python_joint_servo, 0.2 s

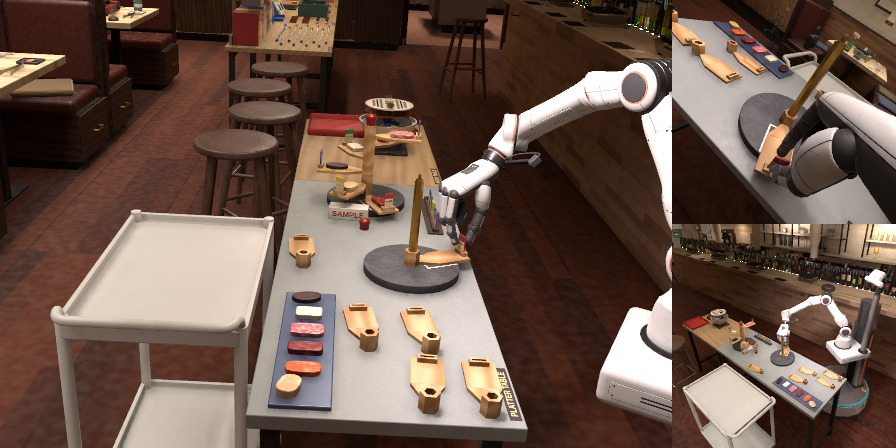R joints 32 29 94 24 80 -125, 595 -147 75, -8 16 -98, 64 76 8, 4, tips 21 48 177, 22 85 178, 9 61 105, -14 58 93, -31 55 84. Torso joints 413. Base. Camera 52 1447 789, 45 -80 -39, -86 -51 5
arm.servo_j([0.560, 0.512, 1.641, 0.410, 1.404, -2.179])
arm.gripper.move(0.004)
arm.move_thumb(0.021, 0.048, 0.177)
arm.move_index(0.022, 0.085, 0.178)
arm.move_middle(0.009, 0.061, 0.105)
arm.move_ring(-0.014, 0.058, 0.093)
arm.move_little(-0.031, 0.055, 0.084)
torso.move(0.413)
base.move(0.000, 0.000, 0.000)

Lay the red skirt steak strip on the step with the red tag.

arm.servo_j([0.558, 0.512, 1.642, 0.412, 1.402, -2.177])
arm.move_ring(-0.014, 0.057, 0.093)
arm.move_little(-0.030, 0.055, 0.084)
